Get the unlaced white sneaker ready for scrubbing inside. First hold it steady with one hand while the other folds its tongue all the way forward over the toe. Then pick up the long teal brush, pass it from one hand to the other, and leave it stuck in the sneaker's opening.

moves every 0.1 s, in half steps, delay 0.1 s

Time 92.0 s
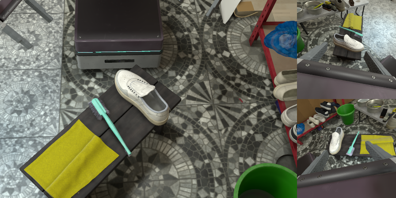C560 R432743448573561468458502409110e416670515 L558749488453561436424509565110e554657548

hold
R506500501502500500500 L498500498500502500500
R514502501505500503497 L496502491502506500493
R529506500512502509500 L494504480506512499500
R547512500518504512497 L490508469511518498484
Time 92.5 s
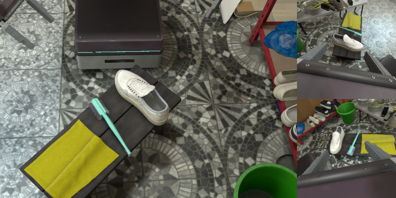C560 R434743449572563469458504409107e417670514 L557749487451562439426508567109e555657547

R566518497523504517500 L485512454515522497500
R580522496526506522496 L480516439518526493490
R591522496523508525500 L477518424520524492500
R595522497519510526496 L477520416519520490489
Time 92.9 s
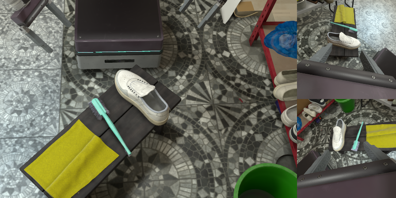C560 R449747448561576478453513412100e427666514 L554752476444570456439501579084e558660539

R597522496515510526500 L476520411517512485500
R599522494510510522496 L476520407516506483488
R602522492504512521500 L477520403514500482500
R602522491498514518496 L478520401511496484489
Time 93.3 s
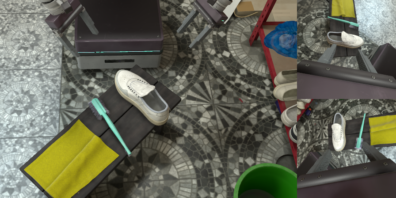C560 R469753447544588482445511418092e440663515 L549757457449581472447495584061e558666523

R604520491495516513500 L478520399508492483500
R604518491492516509496 L478518399506486483492
R604518489489518502500 L481516406501484484500
R605518487488518498497 L483514417499484487500
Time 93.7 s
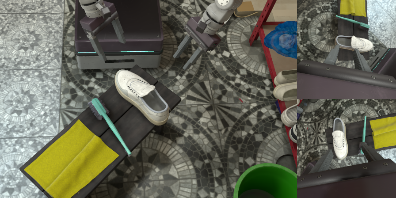C560 R492757445533591475435502424084e452664516 L545762436460589476441495580042e554675509

R600518488489516496500 L487510436496486491500
R590514490489516492500 L493506456497488493500
R569510494490512490500 L497502477496492497500
R546506495493508493500 L498500491498496500497
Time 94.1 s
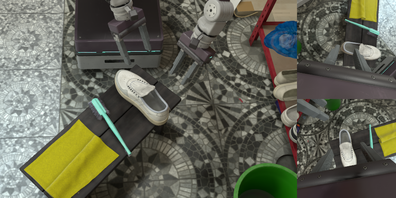C560 R510761443532588465427499432081e463667515 L542764424467591473434499576042e550682501

R523504499497504495500
R508500500 L500498500498500500500
hold
hold
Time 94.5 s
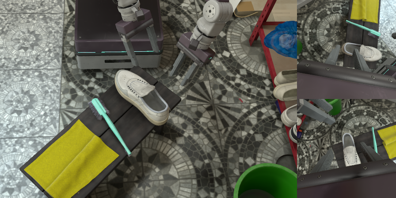C560 R517762443533586461424500435081e466668514 L542764423468590472433500575039e550682501

hold
hold
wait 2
R498498500 L500496502
R498496500
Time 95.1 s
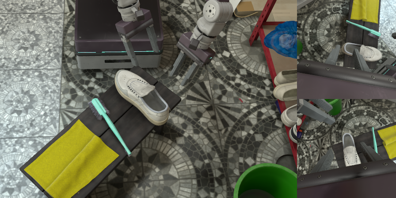C560 R516762443534586461424500435081e466668514 L542764423468590472433500575039e550682501

L500496502
R498498502
hold
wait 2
R500506500e500510500 L498506502e498510498
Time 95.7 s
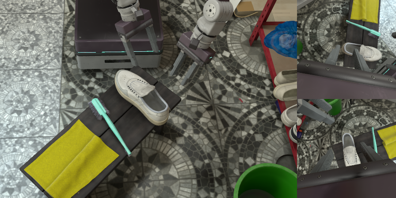C560 R516762443534586461424500435081e466668514 L542764423468590472433500575039e550681501

R500522500e500524500 L498522502e498526498
R500536502e500538500 L500536502e500540498
R500548502e500544498 L500546500e500546498
R500552502e503546496 L500552500e501548496
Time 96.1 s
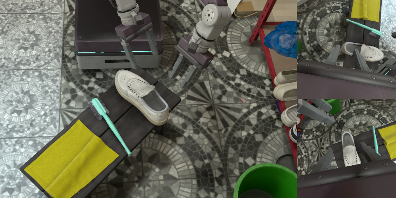C560 R516768443534586461424500435081e466673514 L542770423468590472433500575039e550686501

R498548500e503544496 L498548502e499546496
R498542502e500542500 L500540502e500542500
R500540502e500542500 L500540502e500544500
R500540502e500542500 L500540500e500544498
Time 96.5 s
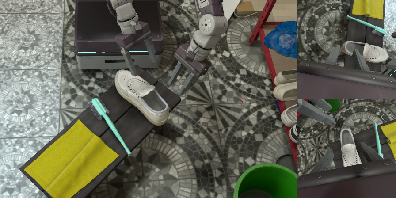C560 R516778443534586461424500435081e466682514 L542780423468590472433500575039e550695501

R500540500e500542500 L500540500e498544498
R498540500e500542500 L500538502e500544500
R500540500e500544500 L500540502e500544500
R500534502e499540504 L498534500e498542500
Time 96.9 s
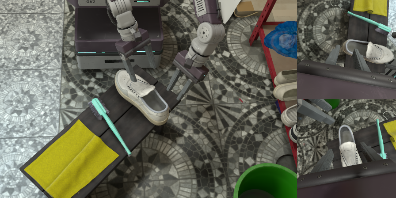C560 R516787442534586461424500435081e466691514 L542789423468590472433500575039e550705501

R500522502e497532505 L498522500e498534502
hold
hold
hold
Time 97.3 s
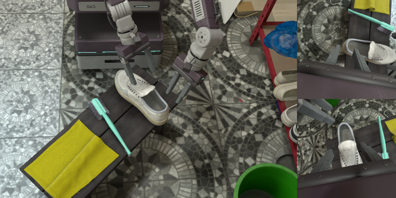C560 R516791443534586461424500435081e465698514 L542793423468590471433500574039e550711502

hold
L500500502
hold
R500502498 L498506500
R503506496 L495516497
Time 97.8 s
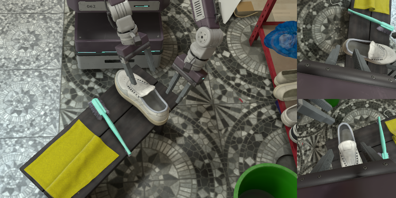C560 R516791443534586461424500435081e466697514 L542793423468590472433500575039e550711501

R507514493 L489530494
R510522490498500500500 L486542491500502498500
R513528486 L484552489
R513528486 L482554486
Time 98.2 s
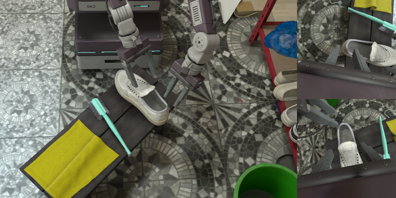C560 R518794441534586461424500435081e467699512 L540799422468591472434500575039e550714499

R510522490 L484546487
R507514493 L486534489
L491522494
R500500500 L495514497
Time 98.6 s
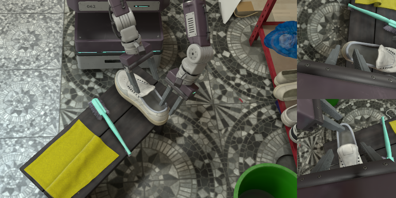C560 R520799439534586461424500435081e470703509 L538809419468591473434500575039e548720495

L496506497
hold
hold
L500498502500500500470
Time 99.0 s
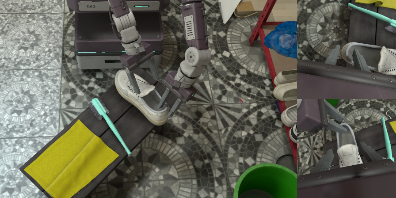C560 R520800438534586461424500435081e470703509 L536812418468591472434500575039e548722494

hold
hold
hold
hold
hold
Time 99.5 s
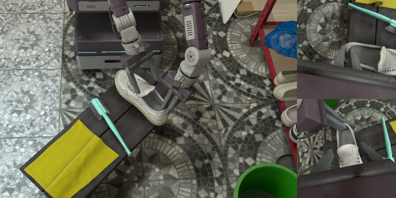C560 R520800438534586461424500435081e470703509 L536812418469591472434500575013e548722494

hold
hold
R502498500
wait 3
R502504498500502500497
R505510497500502500495
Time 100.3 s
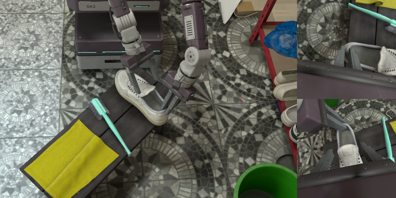C560 R520800438534586461424500435081e470703508 L536812418469591472434500575013e548722494

R507518493
R508520489
R509522488
R508520489
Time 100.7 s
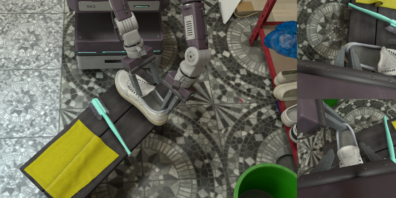C560 R522803437533586461424500435076e472706506 L536812418469591472434500575013e548722494

R506516493
R503508496
R502502498
hold
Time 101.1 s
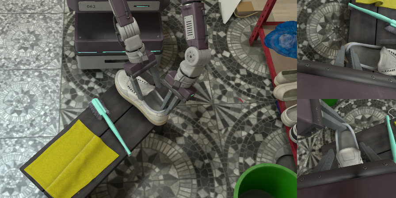C560 R523807435533586461424500435076e473709504 L536812418469591472434500575013e548722494

hold
R498498500500500500460
R498498500500500500460
R500498502500500500460
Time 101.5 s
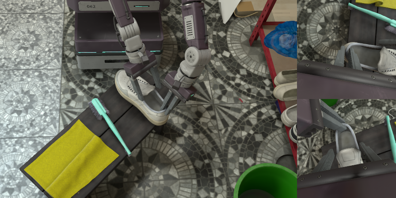C560 R523807435533586461424500435076e473709504 L536812418468591472434500575013e548722494

R500498502498500500460
R500498502498500500490
R500498502500498500490
R500500502500498500490
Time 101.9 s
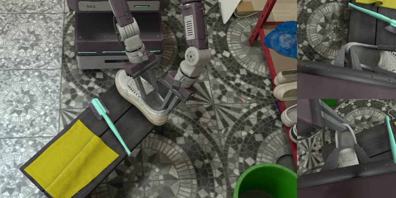C560 R523807435533585460424500435047e473709504 L536812419468591472434500575013e548722494

hold
hold
R500498502
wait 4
R497488505502500502500
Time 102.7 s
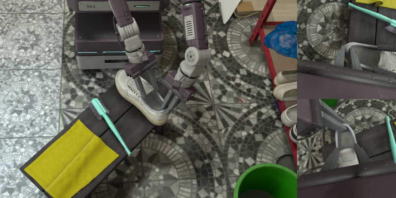C560 R523807435534585460424500435047e473709504 L536812419469591472434500575013e548722494

R491478512504500503500
R481464523505500503500
R472454535507498506500
R461456549509498506500
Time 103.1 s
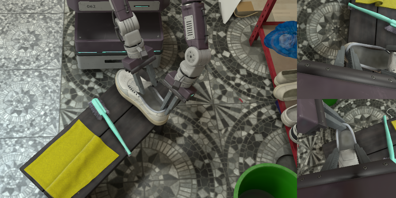C560 R521801438532587462424500435047e472706507 L536812419468591472434500575013e548722494

R454464556509500506500
R454478556509500508500
R462492547509500508516
R475502530
